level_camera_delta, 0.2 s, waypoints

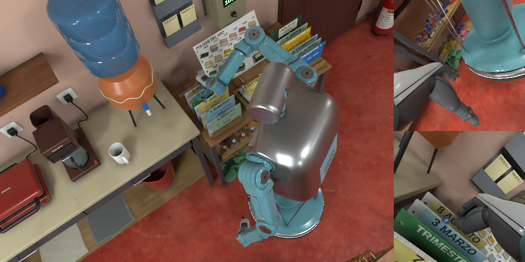R -216 1406 1045, -16 95 26, -52 -30 80, 0, tips 18 50 119, 22 64 127, 4 64 127. L -44 1921 384, 1 99 -14, 7 -14 -99, 96, tips 15 12 123, 21 -106 124, 4 -106 125. Base. Camera 2327, -15 87 48, 99 17 0

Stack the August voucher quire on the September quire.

R503476496500500500500t503517490i500494498m500494498 L500500500t500500500 B500500500
